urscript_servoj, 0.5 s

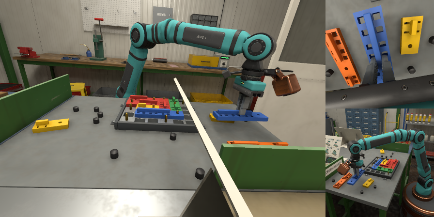R joints -25 18 78 0 83 -46, 771 335 87, 1 0 -100, -95 33 -1, 11. Camera 1130 -166 303, -83 40 -39, 40 91 7
servoj([-0.4412, 0.3190, 1.3602, -0.0034, 1.4516, -0.7980])
rq_move(229)

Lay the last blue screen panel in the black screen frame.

servoj([-0.4175, 0.1365, 1.5675, -0.0039, 1.4347, -1.6409])
rq_move(254)
